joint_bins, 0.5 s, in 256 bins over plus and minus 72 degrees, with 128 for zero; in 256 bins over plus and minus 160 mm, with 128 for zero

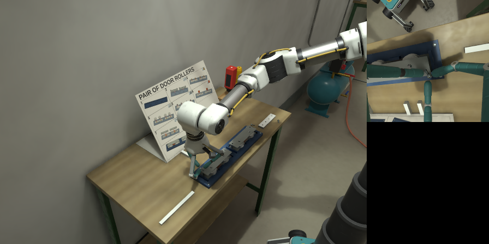R joints 66 8 -85 73 68 -94 46, 584 8 24, -10 -14 -98, 94 31 -14, 18, tips 0 -16 167, 13 8 168, -14 8 168. Torso joints 482. Base. Camera 490 732 801, 17 -78 -60, -98 -21 -1

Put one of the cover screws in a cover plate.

131 111 132 85 140 121 111 27 128 128 128 128 128 128 128 128 128 128 128 128 128
